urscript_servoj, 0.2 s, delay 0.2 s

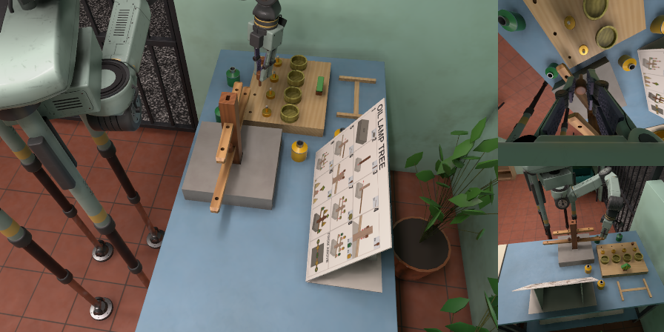R joints -77 112 80 106 58 95 -72, 630 132 229, -10 -9 -99, 64 -77 0, 19. Torso joints 618. Base. Camera 454 -759 1033, 8 57 -82, 98 -18 -4
servoj([-1.3487, 1.9581, 1.3878, 1.8559, 1.0198, 1.6656, -1.2597])
rq_move(215)
set_torso([0.618])
set_base([0.000, 0.000, 0.0000])

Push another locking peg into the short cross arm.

servoj([-1.3417, 1.9676, 1.2620, 1.9390, 0.9452, 1.6703, -1.7099])
rq_move(220)
